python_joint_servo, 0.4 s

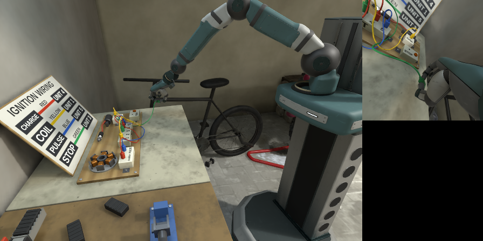R joints 43 51 86 2 -11, 564 -455 899, -3 -13 -99, 83 -56 5, 2, tips 18 35 106, 20 58 107, 7 45 63. Torso joints 672. Base. Camera 727 556 1327, -24 -85 -47, -96 29 -5
arm.servo_j([0.747, 0.896, 1.504, 0.035, -0.196])
arm.gripper.move(0.002)
arm.move_thumb(0.018, 0.035, 0.106)
arm.move_index(0.020, 0.058, 0.107)
arm.move_middle(0.007, 0.045, 0.063)
torso.move(0.672)
base.move(0.000, 0.000, 0.000)

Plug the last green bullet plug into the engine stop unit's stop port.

arm.servo_j([0.741, 0.874, 1.446, 0.141, 0.112])
arm.gripper.move(0.000)
arm.move_thumb(0.021, 0.053, 0.095)
arm.move_index(0.021, 0.043, 0.097)
